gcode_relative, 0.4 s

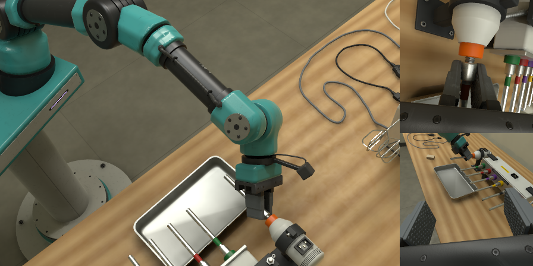R 486 -303 288, 74 64 -21, 68 -67 31, 94. L 883 16 92, 34 -66 -67, -27 -75 60, 17. Camera 1069 -340 978, -37 43 -82, 85 51 -11

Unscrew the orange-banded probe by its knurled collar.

T1 G91 G1 X0.0 Y0.1 Z0.0
T2 G91 G1 X0.3 Y-1.0 Z2.0 A-20.0 B6.5 C-1.1 S0.0
